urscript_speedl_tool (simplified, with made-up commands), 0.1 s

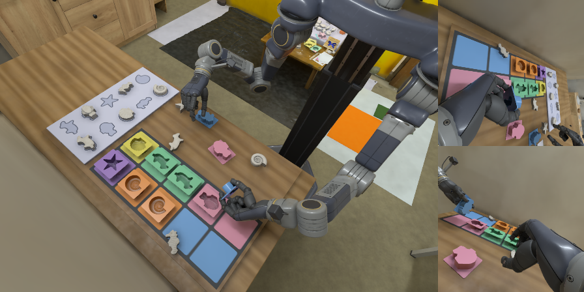R -33 648 537, 7 82 -56, -53 -45 -72, 27, tips 15 18 124, 15 76 125, 6 43 75, -10 40 66, -22 39 60. L 66 640 259, -52 21 82, 58 -62 53, 23, tips 15 -21 123, 15 -73 125, 7 -45 63, -10 -43 56, -22 -42 51. Base. Camera 783, 5 84 53, 100 -6 0

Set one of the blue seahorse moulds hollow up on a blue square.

right: speedl(in_tool([-0.110, -0.069, -0.015, 0.24, -0.37, 0.51]), a=5)
right: rq_move(182)
right: set_thumb([0.000, 0.000, 0.000])
right: set_index([0.000, 0.000, 0.000])
right: set_middle([0.000, 0.000, 0.000])
right: set_ring([0.000, 0.000, 0.000])
right: set_little([0.000, 0.000, 0.000])
left: speedl(in_tool([-0.003, -0.037, -0.025, 0.31, -0.29, 0.64]), a=5)
left: rq_move(234)
left: set_thumb([0.000, 0.000, 0.000])
left: set_index([0.000, 0.000, 0.000])
left: set_middle([0.000, 0.000, 0.000])
left: set_ring([0.000, 0.000, 0.000])
left: set_little([0.000, 0.000, 0.000])
set_base([0.000, 0.000, 0.00])
